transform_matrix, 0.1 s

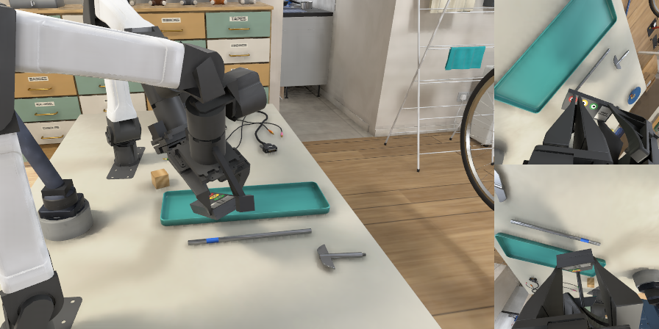R 329 -113 119, -2 38 -92, -85 -49 -18, 54. L 310 18 135, 36 -30 -88, 53 -71 46, 5. Camera 334 -670 477, 6 89 -46, 100 -7 0
right matrix: 0.521 -0.853 -0.019 0.329 -0.785 -0.487 0.383 -0.113 -0.336 -0.184 -0.924 0.119; gripper: 0.054
left matrix: 0.765 0.534 0.359 0.310 0.637 -0.710 -0.301 0.018 0.094 0.459 -0.884 0.135; gripper: 0.005

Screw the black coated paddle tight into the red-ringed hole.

right matrix: 0.521 -0.854 -0.019 0.329 -0.785 -0.487 0.382 -0.113 -0.336 -0.184 -0.924 0.119; gripper: 0.044
left matrix: 0.849 0.384 0.363 0.315 0.498 -0.811 -0.307 0.010 0.176 0.442 -0.880 0.140; gripper: 0.047
